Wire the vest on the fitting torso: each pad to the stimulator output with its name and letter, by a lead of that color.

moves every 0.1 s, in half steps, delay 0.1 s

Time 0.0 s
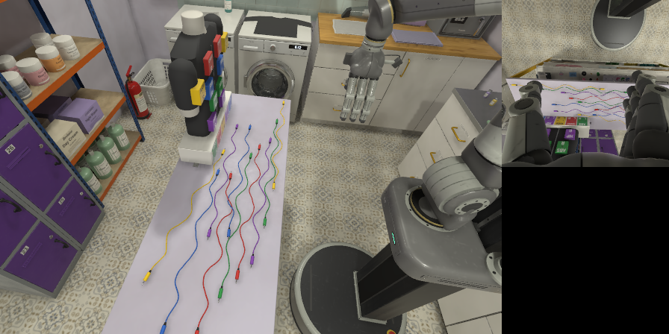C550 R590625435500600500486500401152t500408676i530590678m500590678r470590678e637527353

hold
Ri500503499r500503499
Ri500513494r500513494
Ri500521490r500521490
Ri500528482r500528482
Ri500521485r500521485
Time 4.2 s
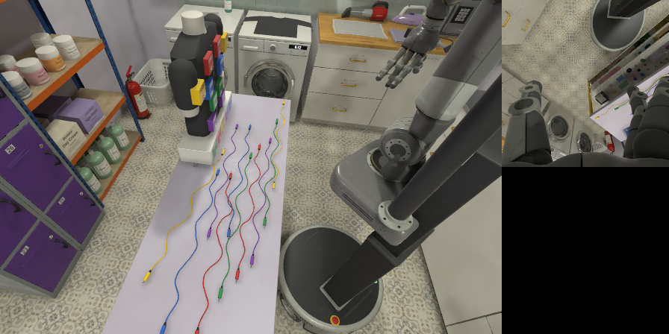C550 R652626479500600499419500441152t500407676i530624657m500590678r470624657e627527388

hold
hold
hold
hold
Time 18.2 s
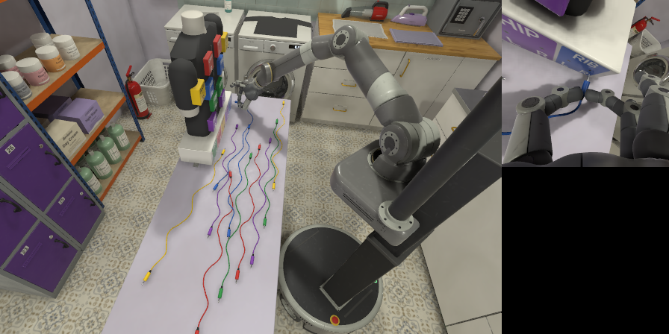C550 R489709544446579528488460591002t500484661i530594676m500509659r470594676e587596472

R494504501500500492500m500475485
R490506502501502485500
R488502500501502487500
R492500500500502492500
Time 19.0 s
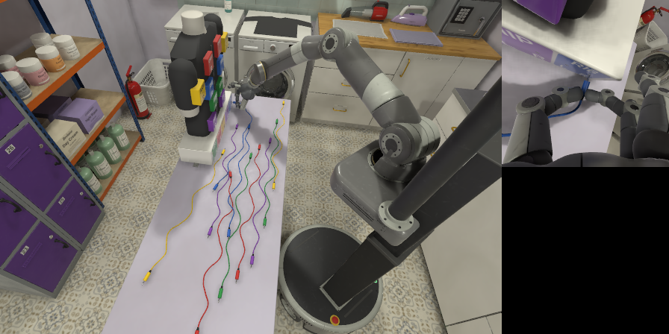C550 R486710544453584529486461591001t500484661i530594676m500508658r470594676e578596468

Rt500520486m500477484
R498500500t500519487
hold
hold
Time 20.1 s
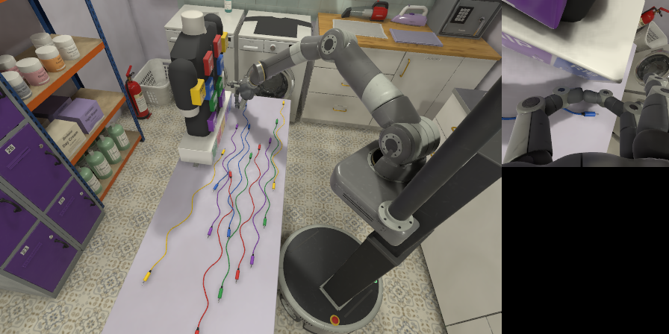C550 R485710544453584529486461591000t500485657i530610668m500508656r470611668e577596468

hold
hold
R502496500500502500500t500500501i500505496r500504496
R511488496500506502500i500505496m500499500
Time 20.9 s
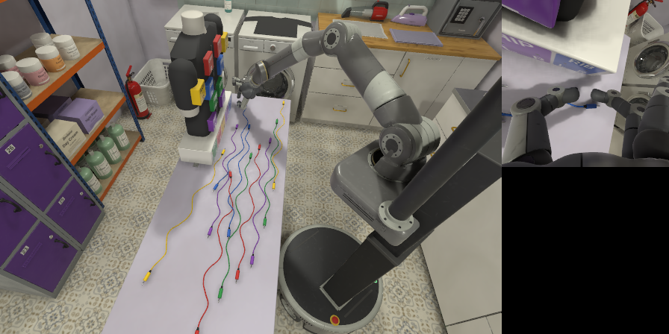C550 R490706543455582534499461592017t500478658i530624658m500519660r470622660e576589465

R523492495496544511500i500502498r500503497
R522494497496544511500
R520498498496546511500
R516500499498546511500
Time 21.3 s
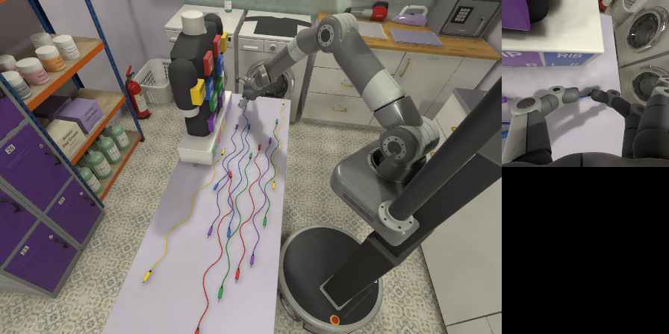C550 R495704542461580546533466588017t500479658i530623659m500519660r470621660e568581455

R515502501498544509500
R513504503498544509500r500503497
R511508506498546511500
R509510504498546511500
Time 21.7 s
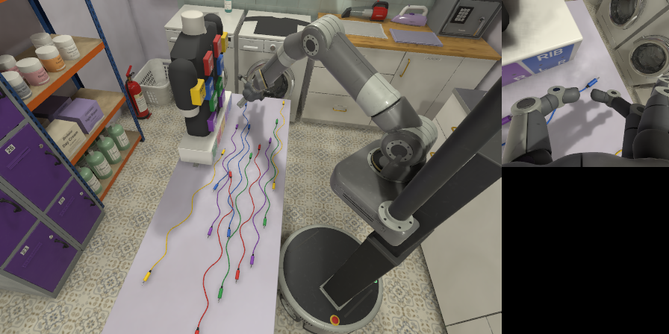C550 R499705543471578555564472572017t500479658i530623659m500519660r470621660e554581443

R507510505498544511500r500503497
R506510507496544511500
R504512509496542509500
R501518514499534506500r500503497
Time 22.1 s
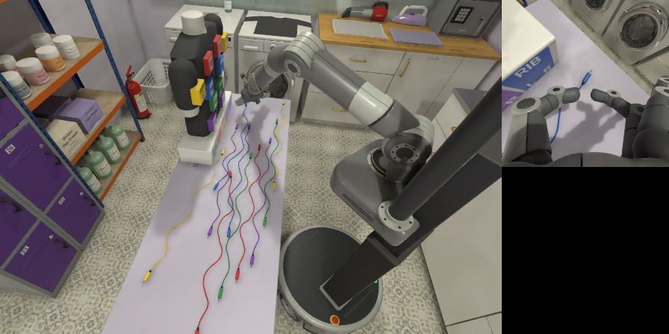C550 R501706545484578561587481546017t500479658i530623659m500519660r470619662e540590431

R501522514501524504500
R502516508500512502500r500503497
R503504504r500503497
Rr500503497
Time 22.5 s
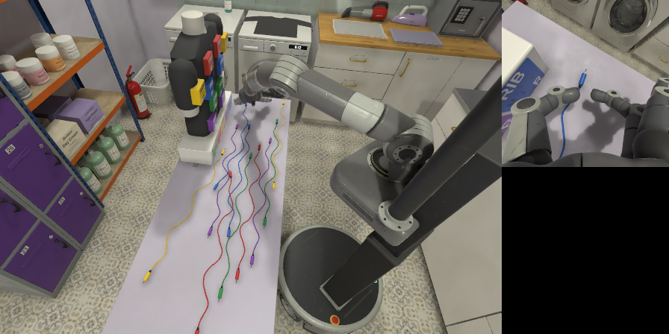C550 R502710547493578562595485529017t500479658i530623659m500519660r470618663e533602426

hold
Rr500505496
R500502500r500506495
R495518515
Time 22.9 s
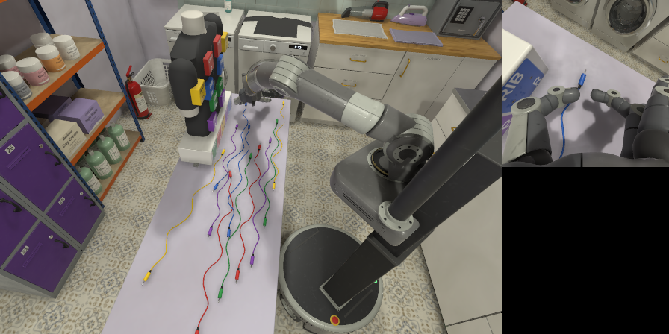C550 R502710547493578562595485529017t500479658i530623659m500519660r470617664e533602426

R487540537r500505496
R490550539r500505496
R496540521r500505496
R499518506r500504497
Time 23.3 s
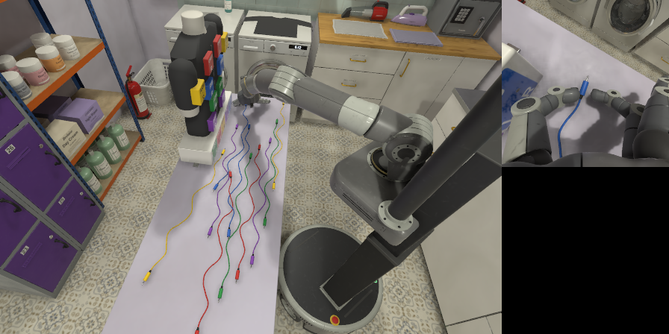C550 R500718554493578562594485529017t500479658i530623659m500519660r470622660e533611431

R498504500
R500502500
hold
hold
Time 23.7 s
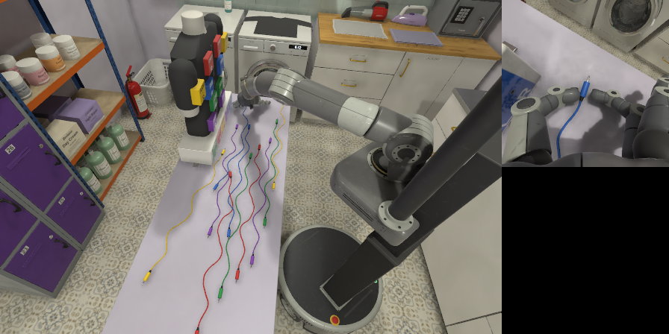C550 R500720554493578562594485529017t500479658i530623659m500519660r470624658e534614432

R500500500
R500504500
R502506500
R502506500
R502506500
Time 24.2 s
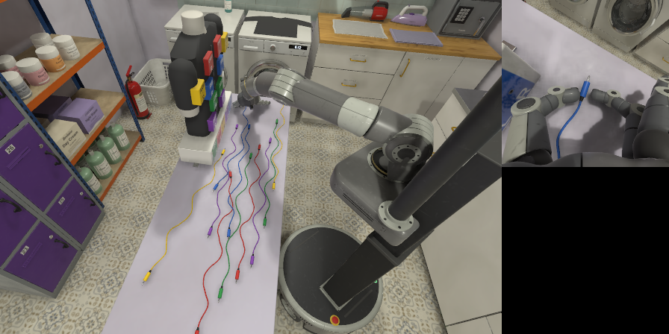C550 R500720554493578562594485529016t500479658i530623659m500519660r470624658e534614432

R500508500
R500500500
Rt500500501
hold
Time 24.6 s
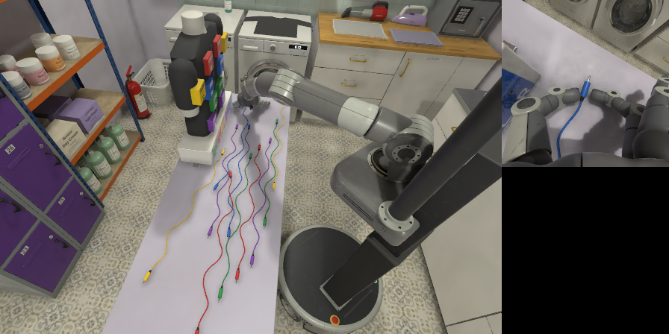C550 R500720554493578562595486529016t500480657i530623659m500519660r470624658e534614432

Rt500500501
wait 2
Ri500502498m500499500
Rt500505500m500495500
hold
Rm500495500
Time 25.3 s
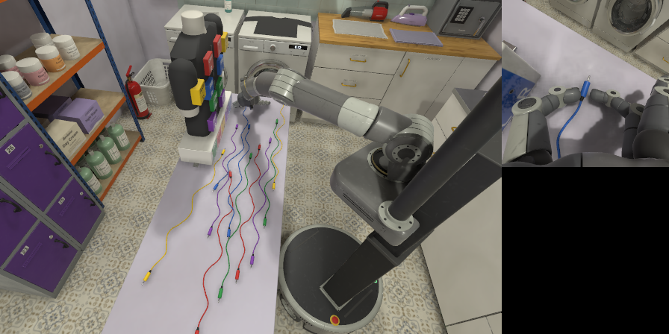C550 R500720554493578562594485529012t500481658i530622659m500517660r470624658e534614432

Rt500504500m500495500
R502500500t500503500m500495500
Rt500499500m500499499
Rt500504496i500500499m500490493r500499501
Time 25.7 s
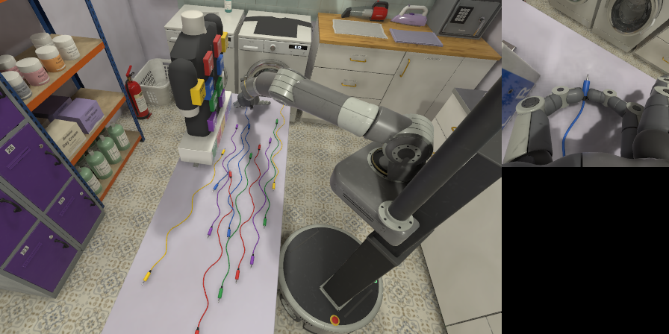C550 R500720554493578562594485529005t500485658i530622659m500513661r470624658e534614432

Rt500510493i500497503m500482487r500495504
Rt500514490i500493505m500477484r500491507
Rt500513492i500492506m500480487r500491507
Rt500511494i500492506m500483491r500492506
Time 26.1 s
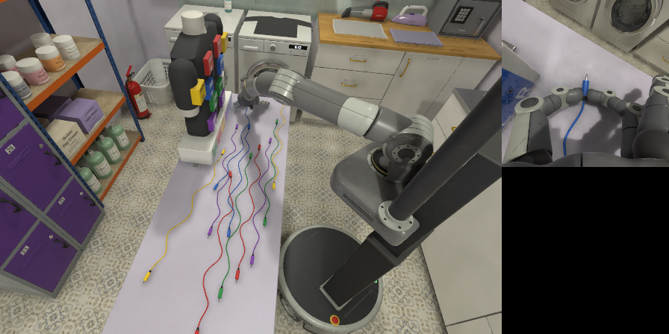C550 R500720554493578562594485529004t500484658i530616664m500512660r470617663e534614432

Rt500508495i500492505m500487493r500492505
Rt500510494i500492505m500484491r500492505
Rt500512493i500494504m500482489r500492505
R500492500498498498500t500513492i500493504m500479487r500492505
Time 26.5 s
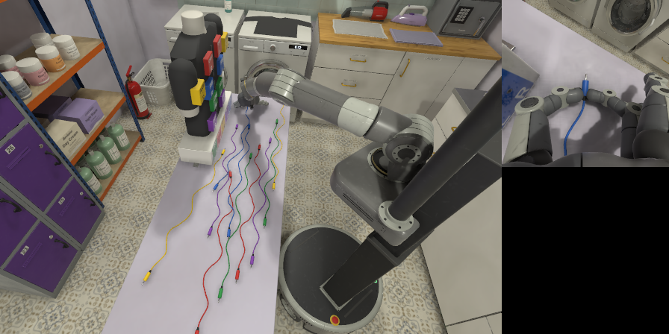C550 R500720554493578562594485529004t500484658i530607671m500512660r470612667e534614432

R505478497497494496500t500515490m500477484r500492505
R521470494496482493500t500516489i500497502m500474482r500492505
R539472490493464487500t500513492i500496502m500479486r500492505
R538476484491454486500r500491504
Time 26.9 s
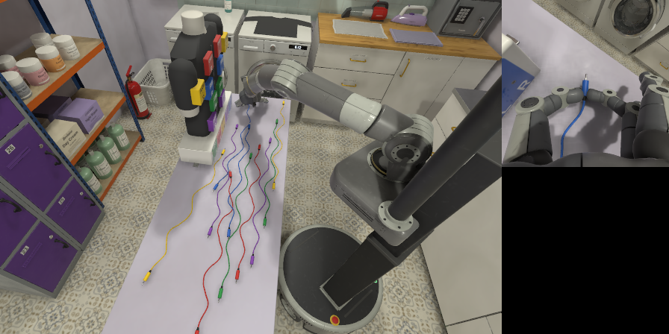C550 R503716552491580560590481539004t500485658i530602674m500512660r470604672e535608433

R522476479491452486500t500515490i500499500m500477484r500494503
R500476480491452488500t500516489i500499500m500474482
R482480483494452491500t500517489i500499500m500473481r500497501
R475486487499452496500t500518488i500497501m500472480
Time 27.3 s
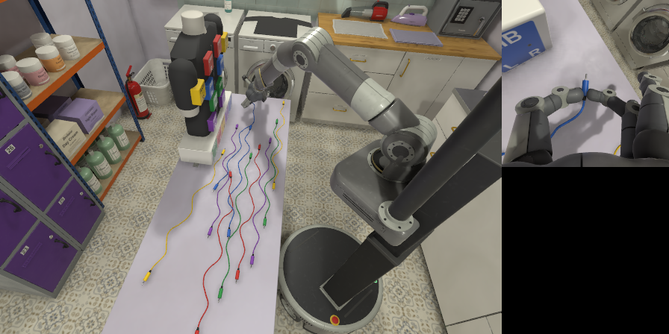C550 R506711548479584550567475570004t500485658i530599675m500512660r470597675e550589444

R473490489504452501500i500497501r500498501
R473494489509452504500
R474498491514452507500
R476500493519452510500
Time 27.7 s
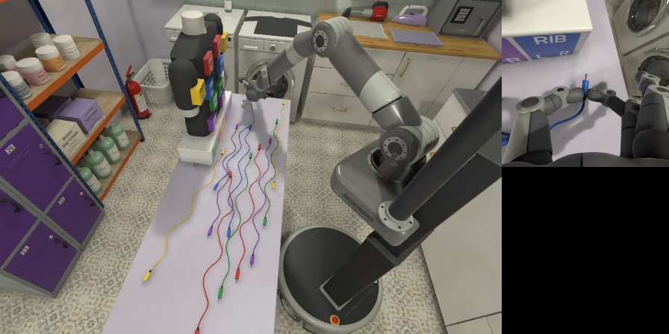C550 R499709545462582544538470588004t500485658i530595676m500512661r470595676e566584456

R476502493520452510500
R473502497518462508500
R471508500511476506500
R477510499
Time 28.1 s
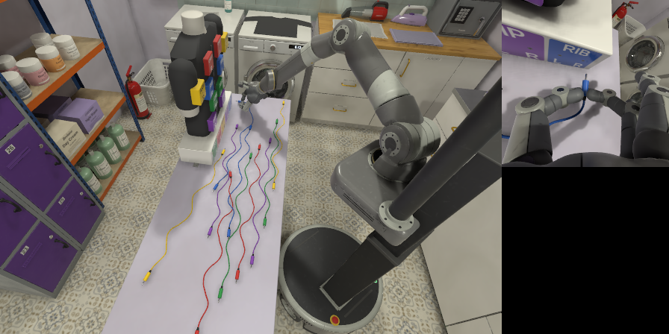C550 R493709544445573541512458590004t500485658i530595676m500512661r470595677e585589469

R489506498500496502500
R500504498t500517489i500499501m500474482r500499500
R504502501500500502500t500513492i500496502m500479487r500496501
Rt500510494i500494502m500484490r500495502
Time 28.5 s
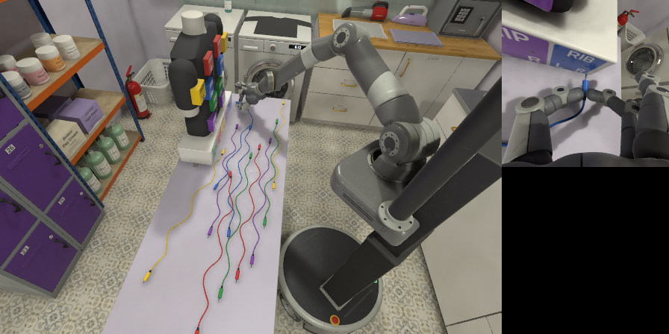C550 R491710544443572540509457590004t500485658i530595676m500512661r470594677e587593471

R500500500t500509495i500497501m500486492r500498501
R494500499i500500499m500485491r500501500
R488502500500500498500i500503499r500503499
R486502501497500496500
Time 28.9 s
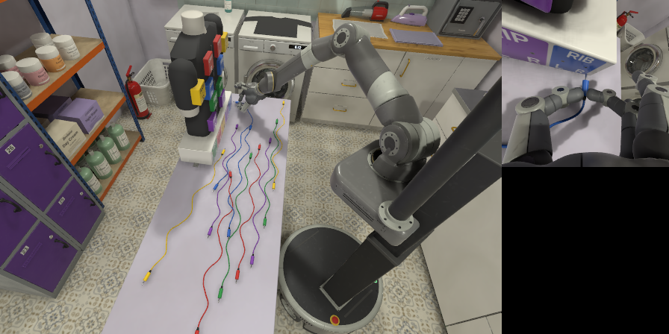C550 R490710544443572540509457590004t500485658i530591677m500512661r470592678e587594471

R488500500
R490498500500500498500
R488498502
R488498500t500510494i500501499r500501499
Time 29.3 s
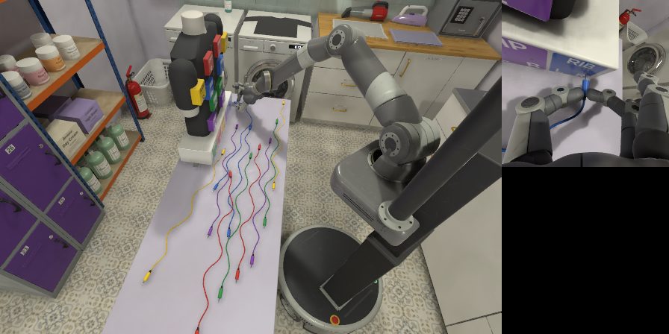C550 R487710544444573539508458590004t500485658i530593677m500512661r470593677e583594470

R494502499
R496500501t500511493m500484490
Rt500512492m500481488
R496500499t500514491m500478486r500501500
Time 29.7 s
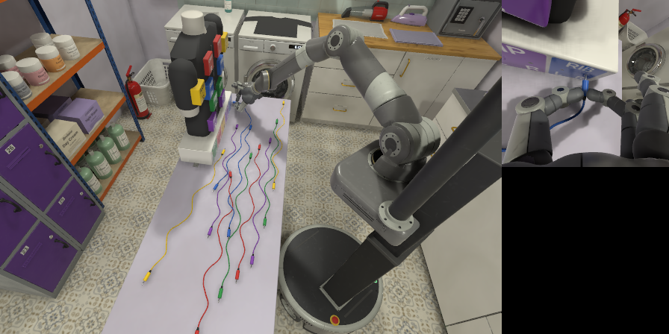C550 R486710544444573539508458590004t500485658i530594676m500512661r470594676e582594469

Rt500516489m500475483
R494500501t500518488m500473481
Rt500519486m500471478
R494500499
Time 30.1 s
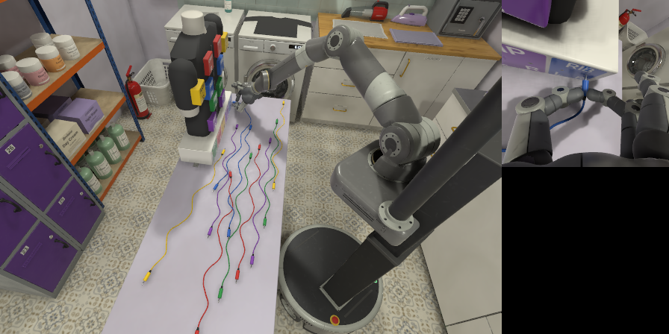C550 R486710544444573539508458590004t500485658i530594676m500512661r470595676e582595469

R492498500
R490498500
R488500500
R488500500
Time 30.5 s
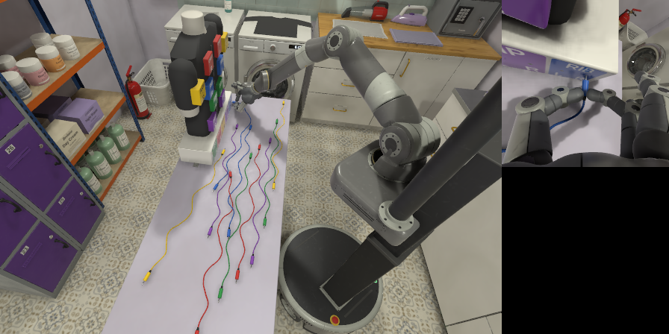C550 R486710544444573539508458590004t500485658i530594676m500512661r470595676e581595469

hold
R496498499
R498498498
R498500500
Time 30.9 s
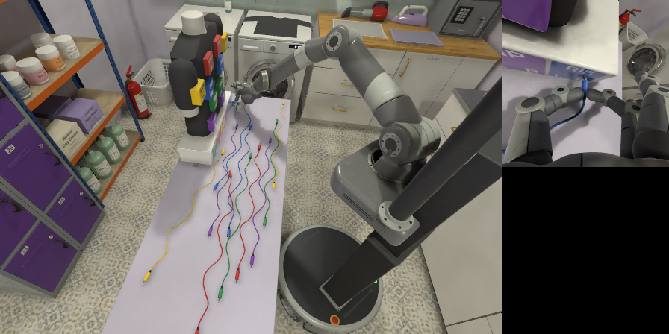C550 R485710544444573539508458590004t500485658i530594676m500512661r470595676e581595469

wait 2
Rt500514491m500478486
Rt500504498m500493497
Rt500499500m500501500
R498500498t500497500m500502500
Rt500496500m500504500
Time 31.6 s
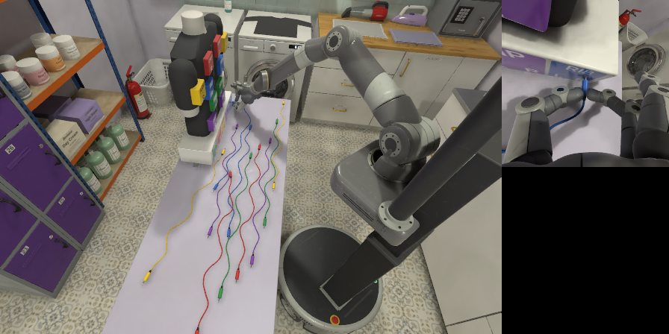C550 R485710544444573539508458590004t500484659i530594676m500512661r470595676e581595469

Rt500496500i500506498m500506500r500505497
Ri500515492m500504500r500516491
Ri500517491r500520489
R502502502i500516490r500520488
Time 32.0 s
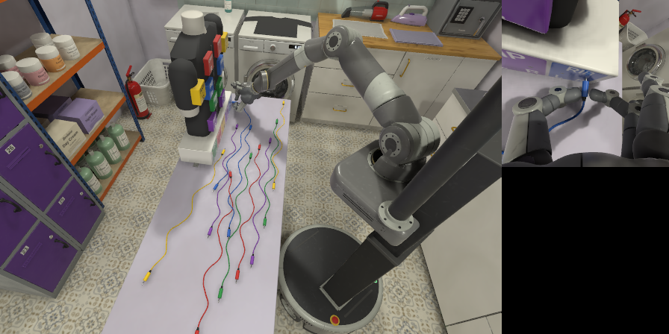C550 R485710544444573539508458590012t500481659i530600674m500517661r470599674e581595469

R507506503500502502500i500515490r500515489
R511510504501504504500i500513490m500500499
R513512503501504504500r500505496
R511510504501504504500i500505495r500505496
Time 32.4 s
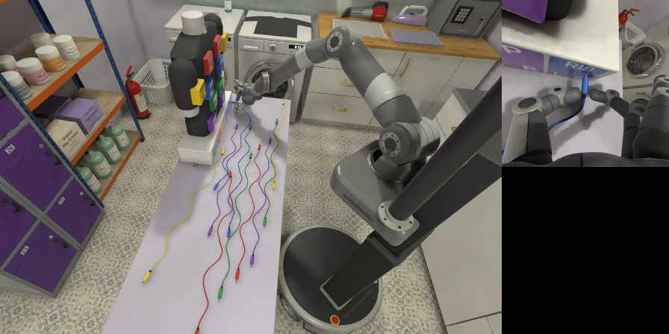C550 R487712545444572540511458590013t500480658i530621660m500517660r470619662e582596470

R505506503t500501500
R502502500r500503497
hold
Ri500501500
Rt500505499m500495500
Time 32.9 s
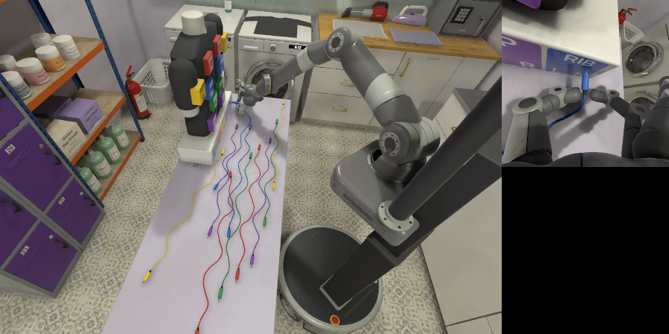C550 R488713545443571541513458590013t500481658i530624657m500517660r470622659e584597471

hold
Rt500505500
Rt500504500m500495500
Rt500499500m500495500
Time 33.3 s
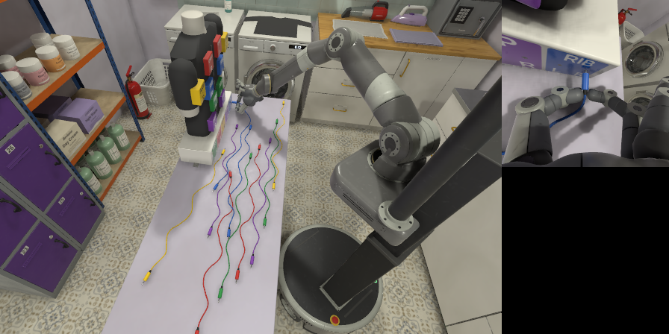C550 R488713545443571541513458590005t500485658i530625657m500513660r470622660e584597471

Rt500500499m500499499
Rt500508495i500497502m500487492r500501499
Rt500516491i500494505m500478485r500497502
Rt500519488i500492507m500472480r500493505
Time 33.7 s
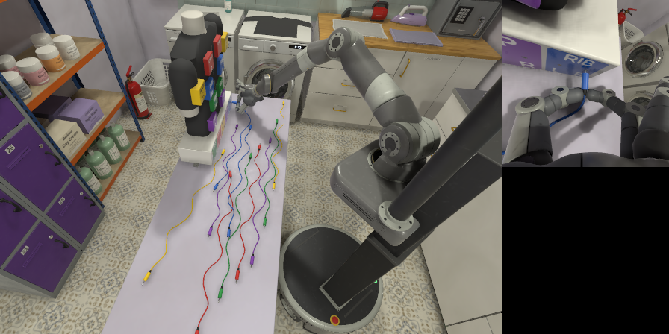C550 R488713545443571541513458590002t500485658i530624658m500511660r470621660e584597471

R498498500i500492506r500492506
R494496499t500517489i500492506r500495504
R487496499t500516490i500492506m500475483r500498501
R481498498i500492505m500474482
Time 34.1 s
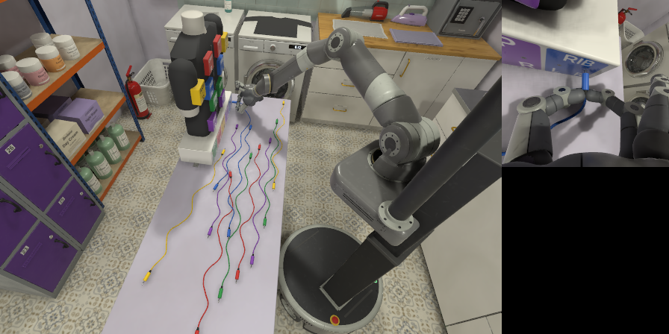C550 R488713545444571541513458590000t500488657i530614665m500509659r470609670e583597471

R474498495t500517489i500492505m500473481r500499500
R471498496i500493504
R466496495i500492504
R466496493
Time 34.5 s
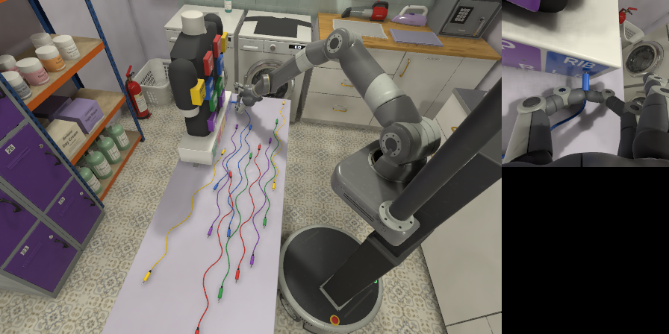C550 R487713545444572541513458590000t500488656i530606671m500510658r470603673e582597470

R472498494i500493503m500473482
R476496495i500494503
R491494498
R502494500
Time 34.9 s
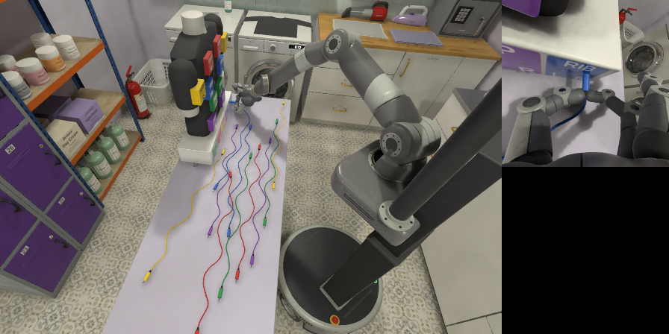C550 R486713545444571542513458590000t500488656i530598675m500510658r470601674e581598470

R504494499
R502496502
R500496500
R502496500t500516490i500499500m500475483
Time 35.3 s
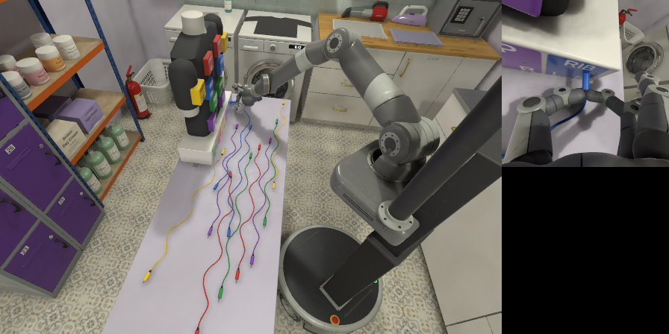C550 R486713545443571541512458590000t500488657i530595676m500510659r470601674e582597471

R502496502t500513493i500496502m500479487r500504497
Rt500511494i500496502m500482489r500503498
Rt500507496i500506497m500488493
Rt500499499i500521488m500500498r500513491
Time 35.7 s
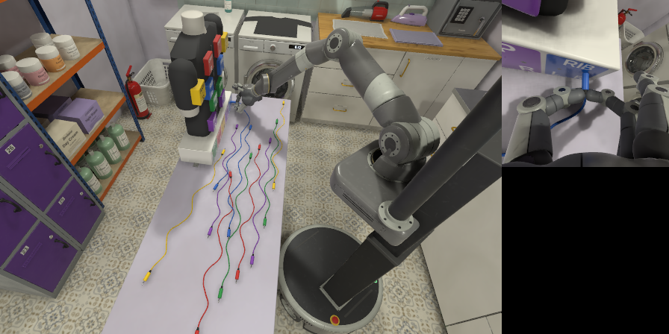C550 R486713545443571541512458590000t500487657i530592677m500510659r470600675e582597471

R502498500t500494500i500522488m500507500r500520486
Rt500494501i500521487m500508501r500521485
R500500498t500494501i500516488m500507501
Rt500497501i500511491m500503501r500508494
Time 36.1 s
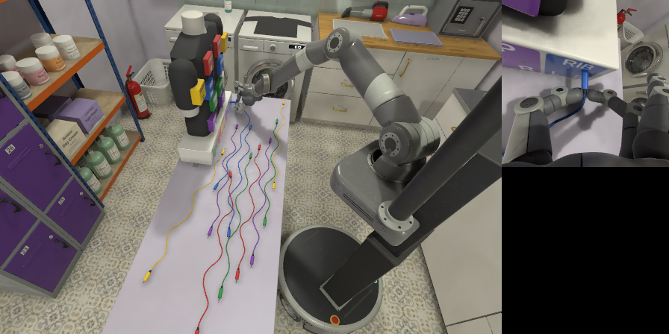C550 R486713545443571542513458590005t500484657i530611667m500513659r470610669e583597471

Rt500499500r500505496
R504498497r500505496
R514490491498504500500
R523480481498512502500
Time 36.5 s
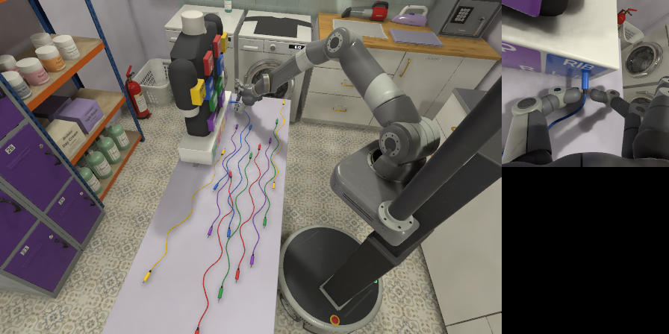C550 R487713545443571541513458590014t500480658i530624657m500517660r470622659e583597471

R529474461497526505500
R531476444495540505500
R530482437495548505500
R524490438495550505500
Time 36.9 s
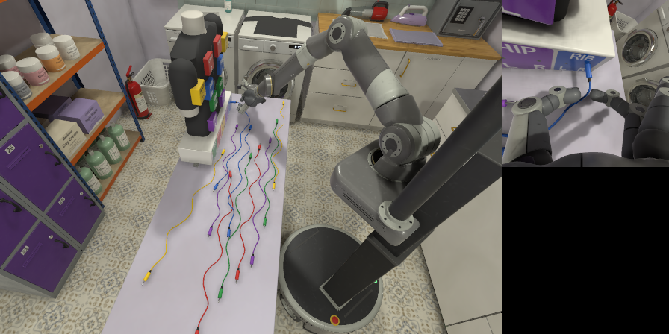C550 R493708537449571549530461587014t500480658i530625657m500517660r470625657e578584463

R520496441495548507500
R514498442495548507500
R513500442493550506500
R509500443495550505500
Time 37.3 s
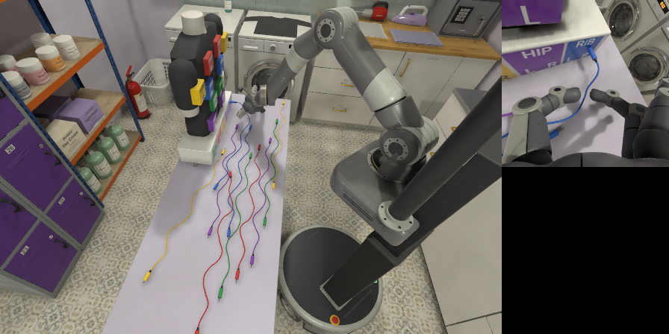C550 R498706524465570562562468572014t500480658i530625657m500517660r470625657e563574448

R508502449495548505500
R507502454495546505500
R505502456495546505500e464504452
R506504452495548505500e478506472
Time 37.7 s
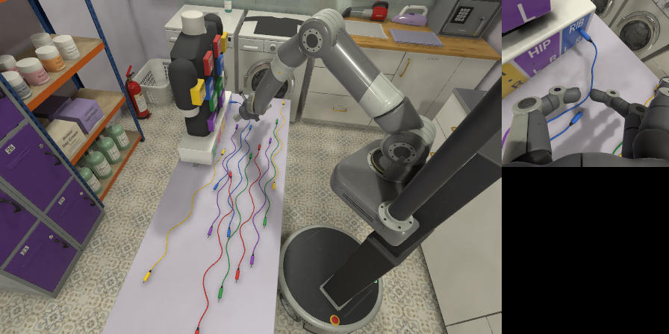C550 R500706514485572568585474546014t500480658i530625657m500517660r470625657e550573431

R507506454493548506500e488508490
R507504456493548506500e489510496
R508506458493548508500e489514496
R506508460493548508500
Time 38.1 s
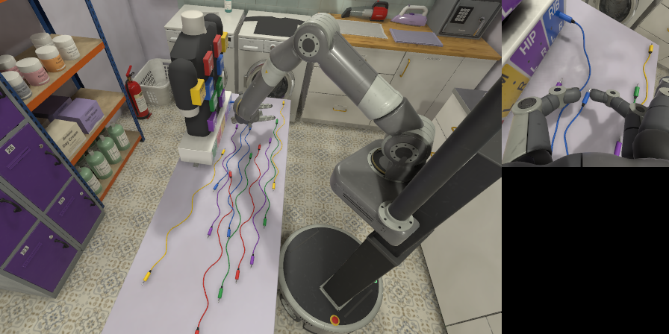C550 R502707504505575566597481514014t500480658i530625657m500517660r470625657e547574428

R509512463495540505500
R511516465496530503500
R510512478496518503500
R503504493498506500500
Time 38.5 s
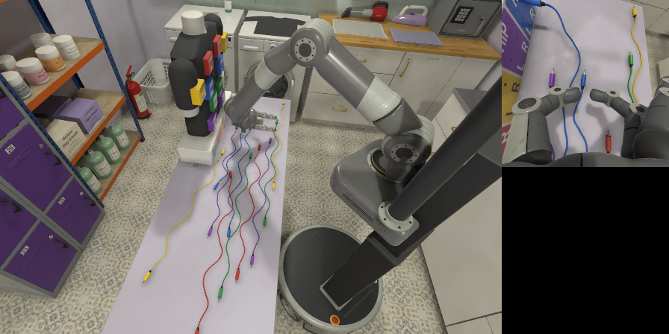C550 R505709495521578560598485486014t500480658i530625657m500517660r470625657e544577426

hold
hold
R503522522500502500500
R506542540
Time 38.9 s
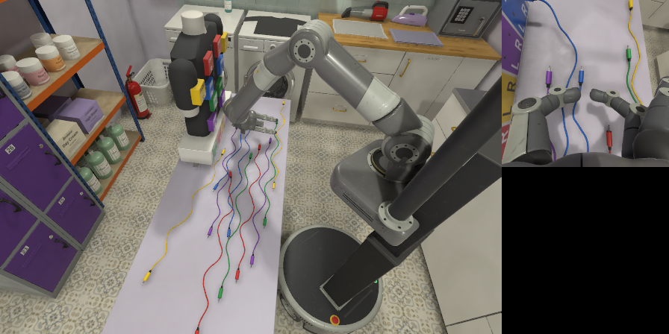C550 R505710494522578559597485483014t500480658i530625657m500517660r470625657e544577426

R506546540500502500500
R503534526
R502522512
R501518504
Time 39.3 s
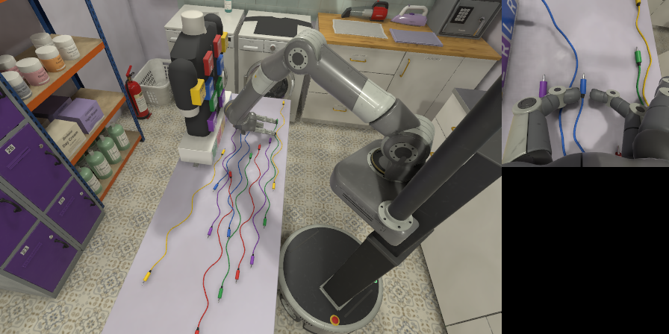C550 R506718502523578558597485481014t500480658i530625657m500517660r470625657e542586431

hold
R500504498
hold
hold
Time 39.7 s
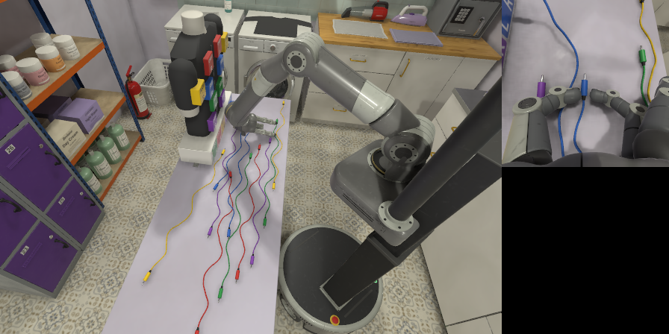C550 R506720502523578558597486481013t500481657i530625657m500517660r470625657e541587432

Rt500503501m500496500
Rt500504501m500495500
Rm500495500
Rt500504500m500495500
Rt500504500m500495500
